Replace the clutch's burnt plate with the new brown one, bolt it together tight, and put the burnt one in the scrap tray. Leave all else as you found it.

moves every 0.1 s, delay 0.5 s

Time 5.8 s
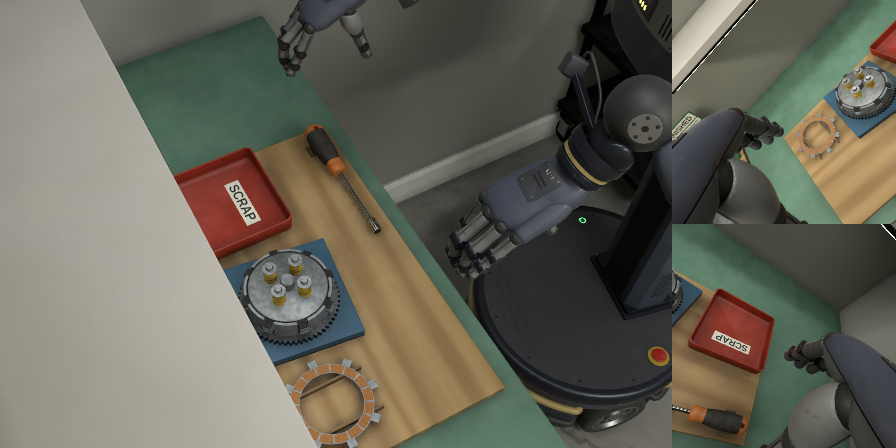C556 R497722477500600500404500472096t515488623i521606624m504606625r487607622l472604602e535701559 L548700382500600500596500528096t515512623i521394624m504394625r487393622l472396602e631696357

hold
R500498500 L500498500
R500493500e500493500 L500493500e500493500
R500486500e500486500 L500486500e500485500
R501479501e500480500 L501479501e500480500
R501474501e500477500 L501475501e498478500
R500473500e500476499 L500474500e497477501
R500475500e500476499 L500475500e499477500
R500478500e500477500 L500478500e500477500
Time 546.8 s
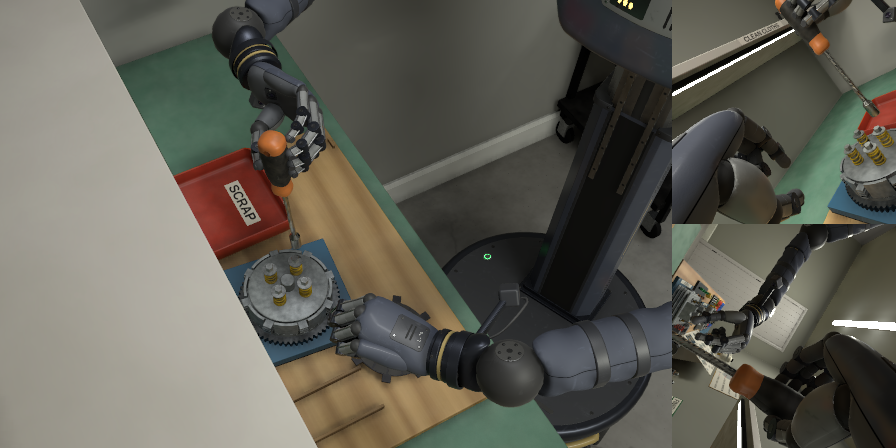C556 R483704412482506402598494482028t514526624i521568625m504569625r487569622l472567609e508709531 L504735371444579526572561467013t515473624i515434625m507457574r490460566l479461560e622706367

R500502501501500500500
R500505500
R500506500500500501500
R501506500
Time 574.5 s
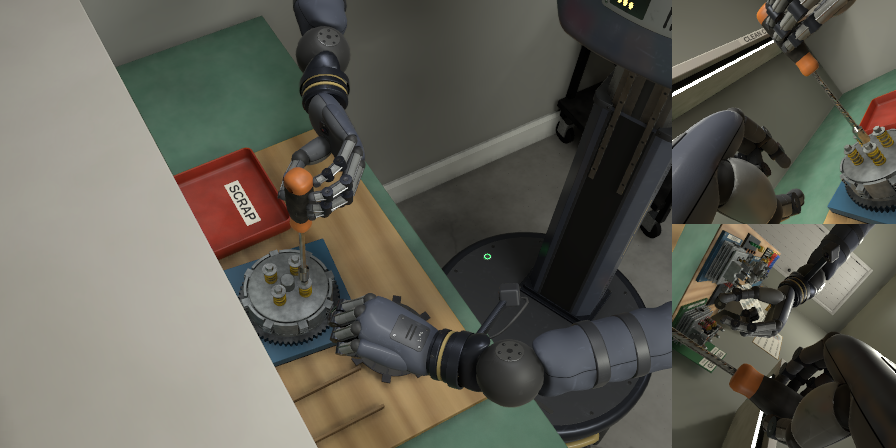C556 R490707401443506418582505443027t515526625i521568625m504568626r487568622l473563609e495689533 L504735371444579526572561467013t515473624i515434625m507457574r490460566l479461560e622706367

R500502501
R500502500
hold
R500501500
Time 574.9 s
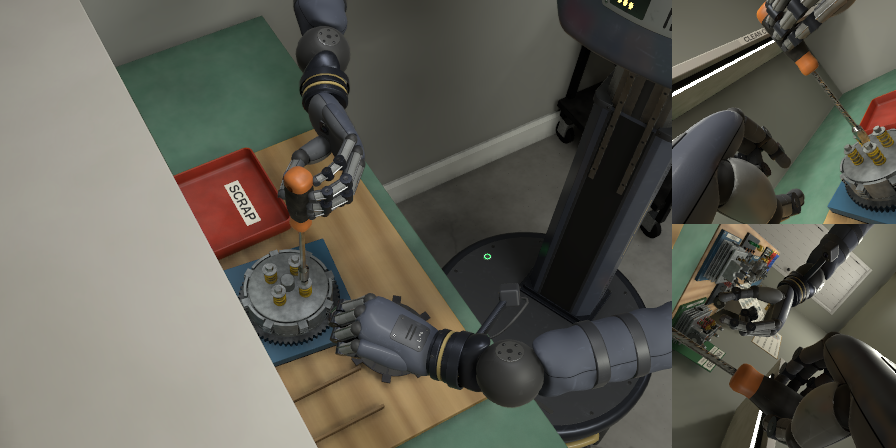C556 R490707401443506418582505443027t515526625i521568625m504568626r487568622l473563609e496690533 L504735371444579526572561467013t515473624i515434625m507457574r490460566l479461560e622706367

R500502500
R501502500
R501502500
Rt500525492m500495498r501497500l499499500
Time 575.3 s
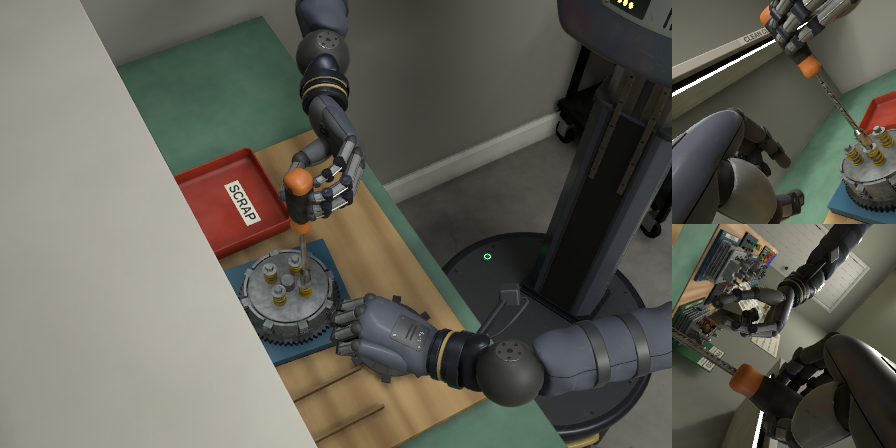C556 R490708401443505418582503443027t515526625i521568625m504568626r487568622l473563609e498693533 L504735371444579526572561467013t515473624i515434625m507457574r490460566l479461560e622706367

hold
hold
R500501500t502535485i500480493m500491497r501495499
R500502500500501500500t504544478i499475491m500488496r501493498
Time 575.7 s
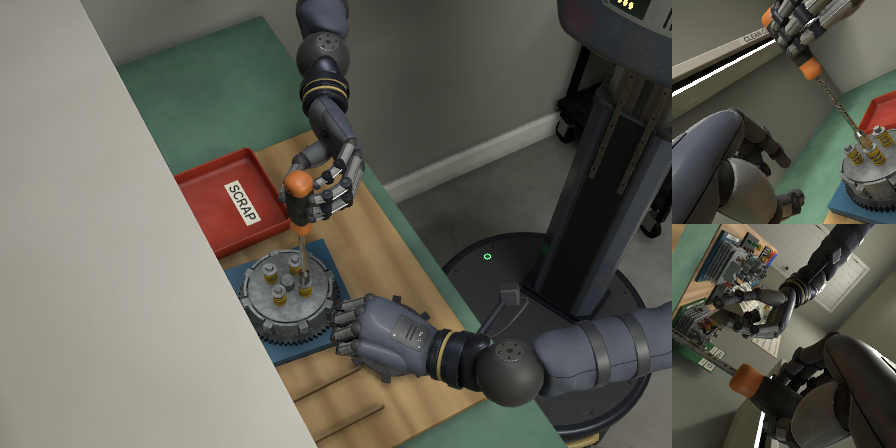C556 R490709401443505418582504443027t515526625i521568625m504568626r487568622l473564609e498694533 L504735371444579526572561467013t515473624i515434625m507457574r490460566l479461560e622706367

R502502499500507500500t504545477i499475490
R503500498500514500500r500493498
R503499498500517500500i499474490
R503500498500517500500
R503500498500517500500e497508483
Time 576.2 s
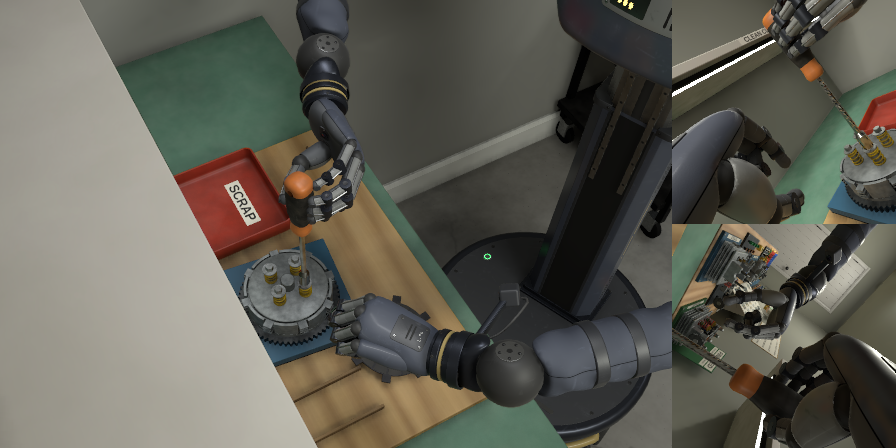C556 R489710401443505418582504443026t515526625i522567625m504568626r488568622l472564609e499695533 L504735371444579526572561467013t515473624i515434625m507457574r490460566l479461560e622706367

R502500498500518500500
R502500498500518500500
R502500498500518499500
R502500498500518499500
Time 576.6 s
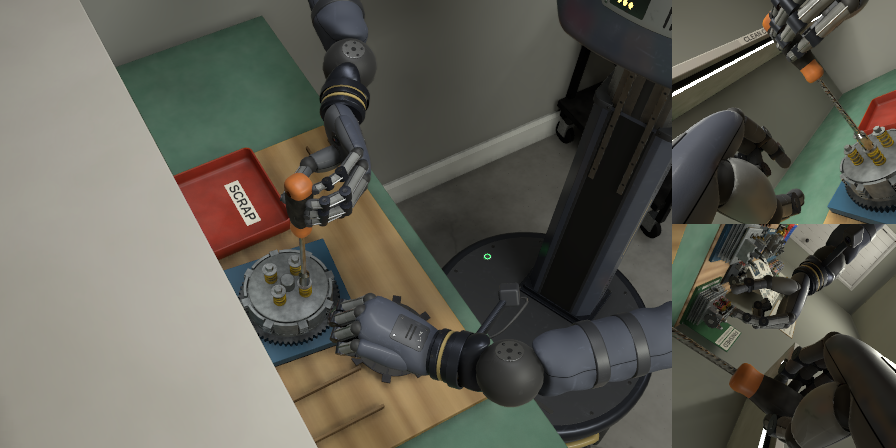C556 R490710401428505431569504428026t515527624i522567625m503568626r487568622l472564609e495692530 L504735371444579526572561467013t515473624i515434625m507457574r490460566l479461560e622706367

R502500497500518500500
R501500497501519500500
R501500498501518500500t505546477i498476491m501490497r500495499l501500500
R501500499500512500500
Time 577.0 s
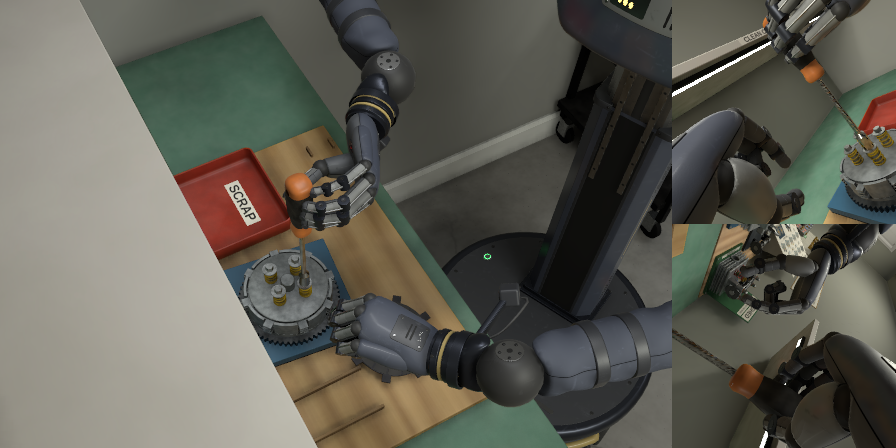C556 R490710401413505450550504413026t515526625i522567625m503567625r488567622l472563609e495698522 L504735371444579526572561467013t515473624i515434625m507457574r490460566l479461560e622706367

hold
hold
Rl500499500
R500500500500503500500
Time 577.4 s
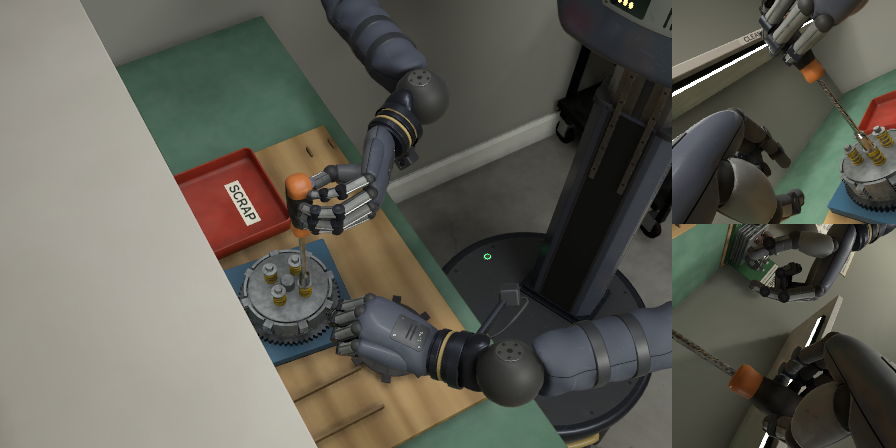C556 R490710400404505473527504404026t515526625i522566625m504567625r488566622l472563609e500708512 L504735371444579526572561467013t515473624i515434625m507457574r490460566l479461560e622706367

R501500499500505500500
R501500499500508500500e505507485
hold
R500500500
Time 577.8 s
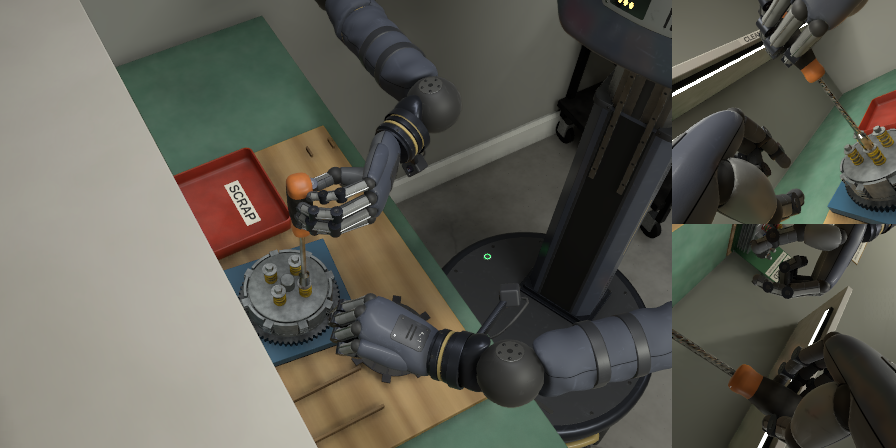C556 R490710400402505479521504402026t515526625i522566625m504567625r487566622l473563609e502712507 L504735371444579526572561467013t515473624i515434625m507457574r490460566l479461560e622706367

hold
R500500501500503499500
hold
hold
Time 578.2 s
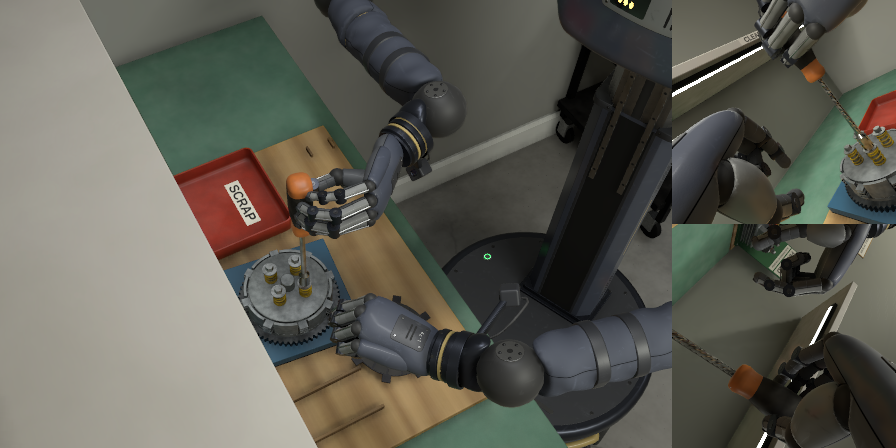C556 R490710400401505484516504401026t515525625i522566625m504566624r487566621l473562609e503713505 L504735371444579526572561467013t515473624i515434625m507457574r490460566l479461560e622706367

R500500501500494500500t504544478i498479492m500492498r501497500
R499500503500485500500t503540482i498481494m500494499r501498500l499501500
R499500505500481500500t503536485i498483495m500495500
R499498505500481500500t502533487i499484496
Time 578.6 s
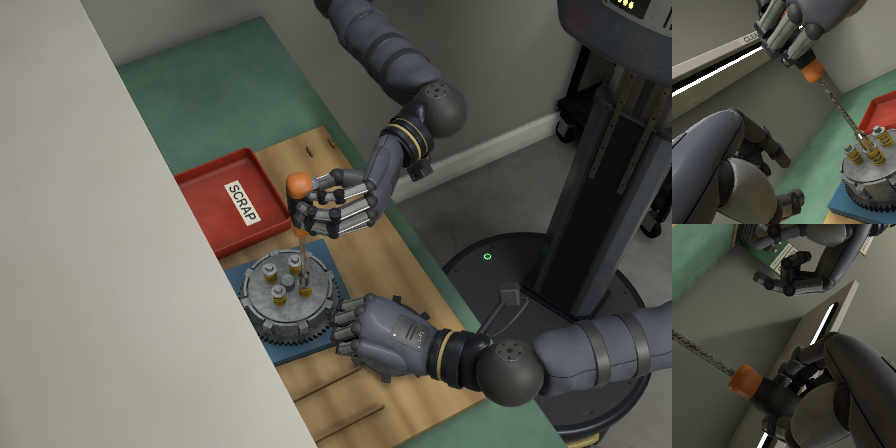C556 R490710400401505484516503401026t515525625i522566624m504566624r487566621l473562609e503713504 L504735371444579526572561467013t515473624i515434625m507457574r490460566l479461560e622706367

R500493503500488500500t502530488i499484495l501498499
R499487502500497499500t502528490
R496486508498504494500t501527490
R492488518496509488500t500526491i500484495m500494498l500499500
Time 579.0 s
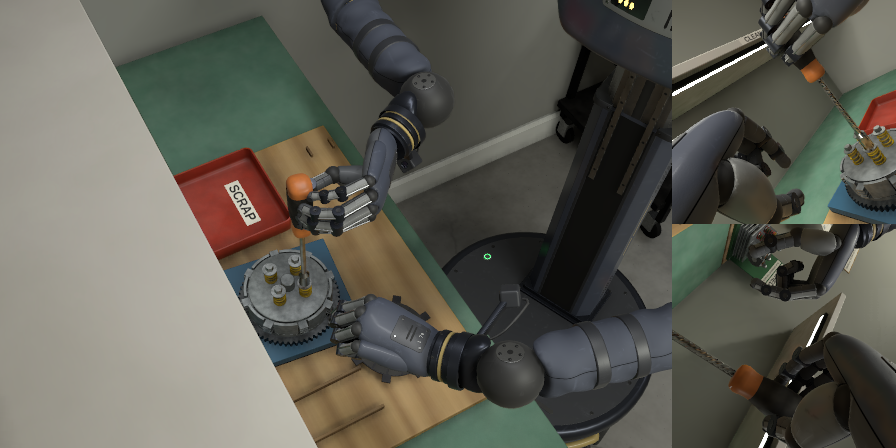C556 R490710400405505470531504405026t515526625i521567625m504567625r488567622l472563609e500709510 L504735371444579526571562467013t515473624i515434625m507457574r490460566l479461560e622706367

R488493528494513483500
R485495534493516480500t500525491
R484497536493517479500r500497499e499486519
R485499535493517479500e498483519
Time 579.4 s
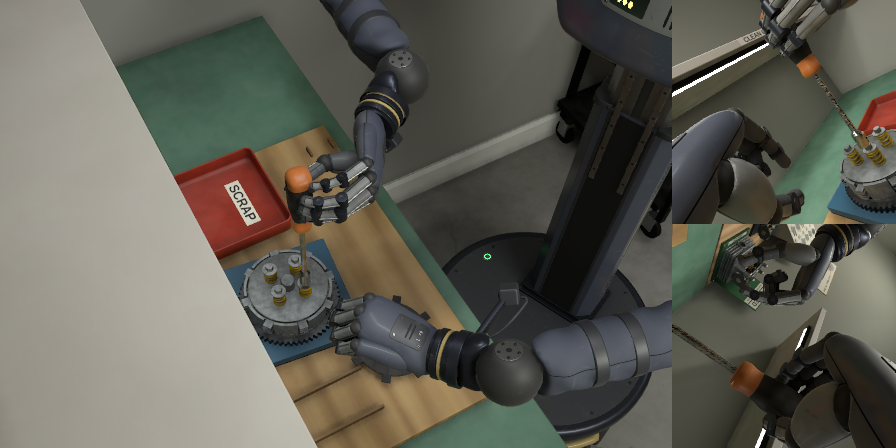C556 R490707402410506457543503410026t516527624i521568626m504568626r488568622l473563609e496700519 L504735371444579526572561467013t515473624i515434625m507457574r490460566l479461560e622706367

R487502533493517479500i499485496
R490506532493517479500
R495513532493516479500
R499520534494516480500
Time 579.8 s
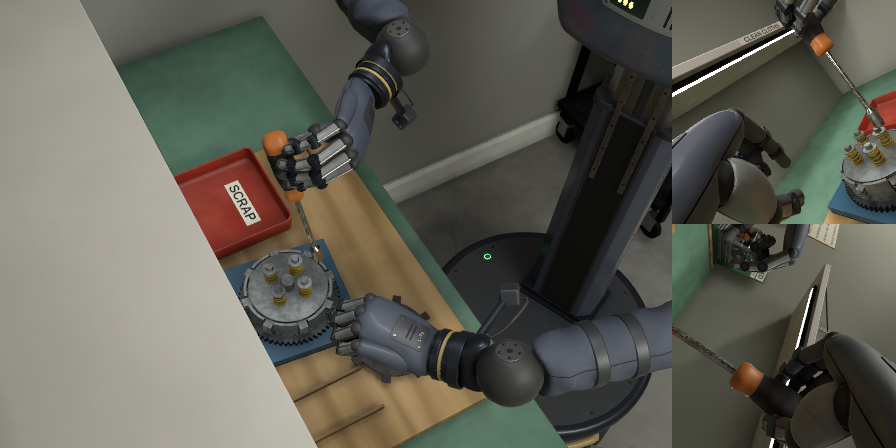C556 R484705414408528473523486404027t516526624i522568625m503568626r488567622l473563609e496697525 L504735371444579526572561467013t515473624i515434625m507457574r490460566l479461560e622706367

R505529534494516480500
R510536533493516479500t499525492r500498500l501499500
R512540532493516478500
R512541532493517478500
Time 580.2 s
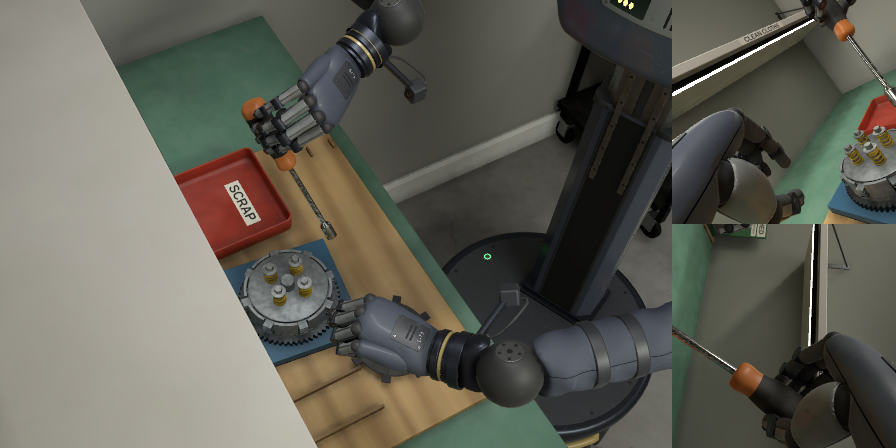C556 R479708429416554491493473404027t516526624i521568626m503568626r488567622l473563609e496690533 L504735371444579526572561467013t515473624i515434625m507457574r490460566l479461560e622706367

R512541533493517479500e502480512
R513542533493517479500
R513542533493517478500
R512542533493516478500
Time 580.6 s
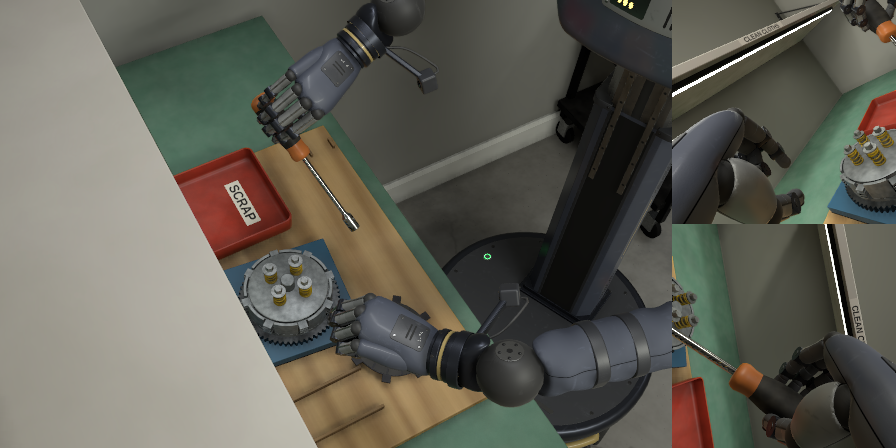C556 R483722444436576502463471412027t515526624i521568626m503568626r488568622l473563609e498684541 L504735371444579526572561467013t515473624i515434625m507457574r490460566l479461560e622706367

R512540532493516479500
R511538530494515480500
R508531523495512484500
R505524516496509489500
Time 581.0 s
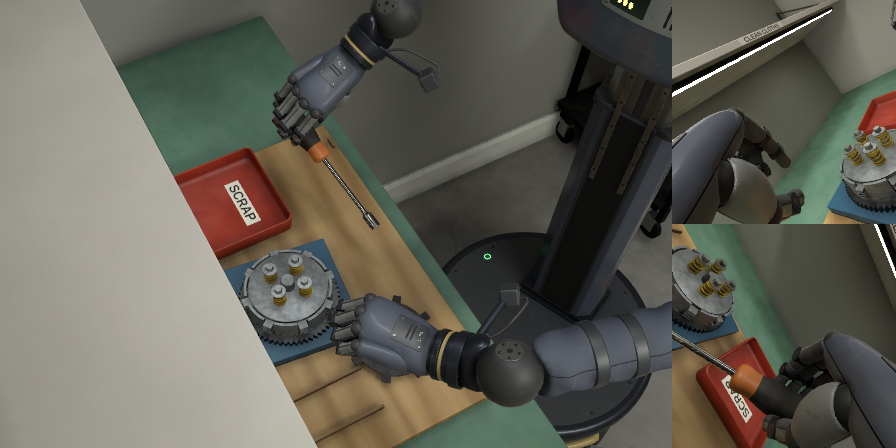C556 R489741458463593505435479427027t515526624i521568626m503568626r487568622l473564609e499676547 L504735371444579526572561467013t515473624i515434625m507457574r490460566l479461560e622706367

R503519509498505494500
R502516504r500497499l499499500
R502515501
R501514500
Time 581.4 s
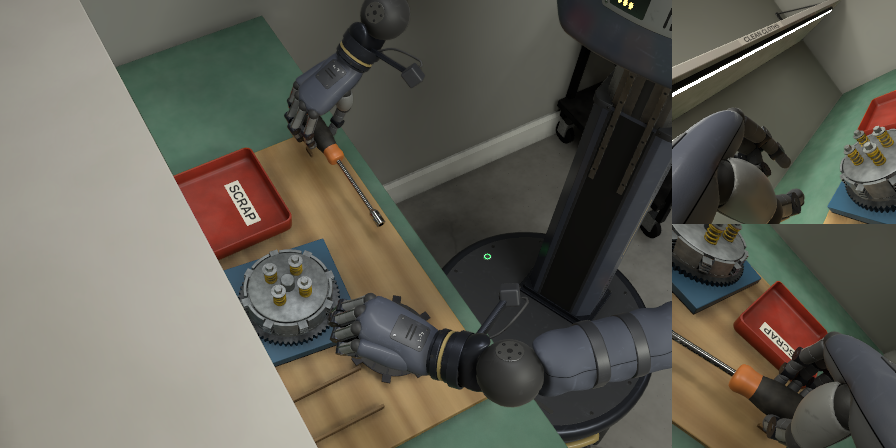C556 R495758471493600501417495445027t515526624i521568626m503568626r487568622l473564609e498666548 L504735371444579526572561467013t515473624i515434625m507457574r490460566l479461560e622706367

R500513500
R500512500
R501508500
R500502500
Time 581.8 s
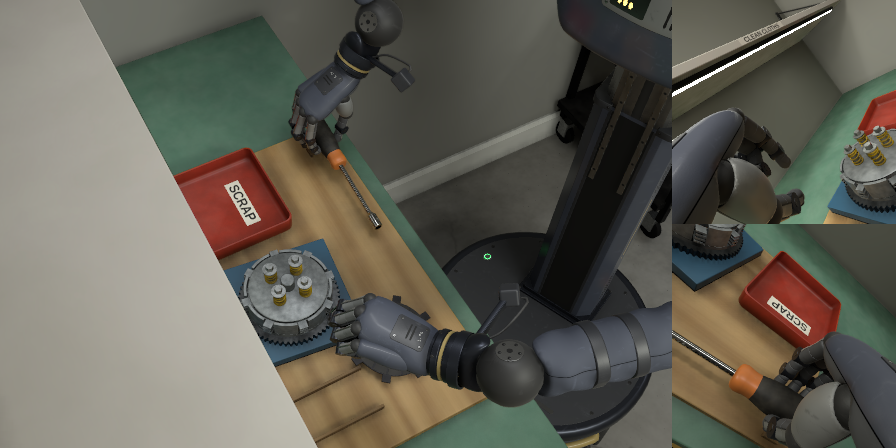C556 R496766474501600499413500450027t515526624i521568626m503568626r487567622l473563609e499668549 L504735371444579526572561467013t515473624i515434625m507457574r490460566l479461560e622706367

hold
hold
hold
hold
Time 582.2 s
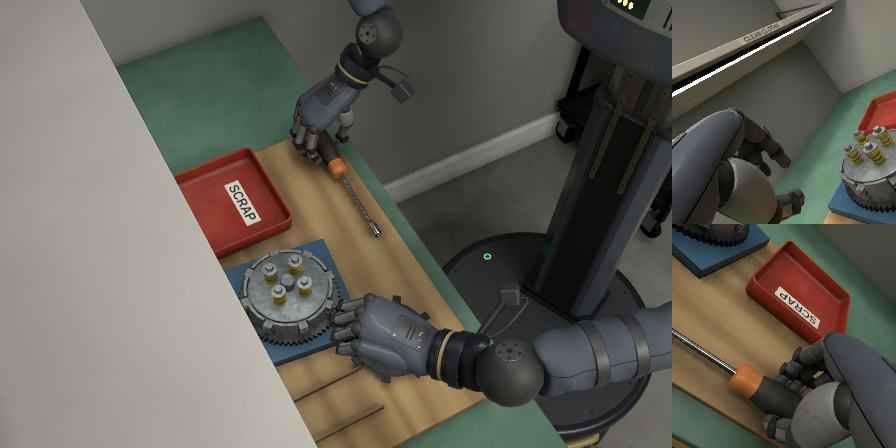C556 R496772475501600499413500450027t515526624i521568626m503568626r487567622l472563609e502675550 L504735371444579526572561467013t515473624i515434625m507457574r490460566l479461560e622706367

Rt500513497i499493498m501497499r500499500
Rt500499500i500499500m500499500r500499500l500500501
Rt500499500i500502500m500502500r500502500l500502500
Rt500498500i500503500m500503500r500503500l500503500
Rt500498500i500504500m500505500r500505500l500505499
Rt500493500i500507500m500508500r500508500l500510500
Rt500494500i500505500r500506499l500511500
Rt500497500m500502500
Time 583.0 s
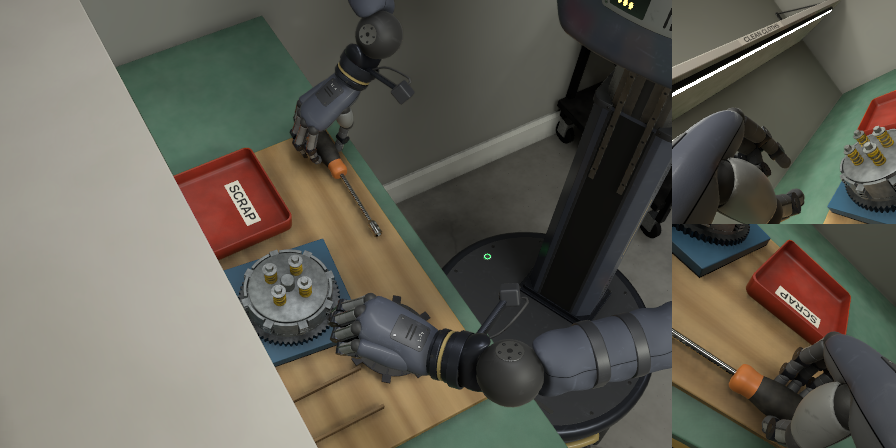C556 R496772475501600499413500450029t515524625i521568626m503568626r487567622l472564610e502675550 L504735371444579526572561467013t515473624i515434625m507457574r490460566l479461560e622706367

hold
hold
Rr500499500
hold
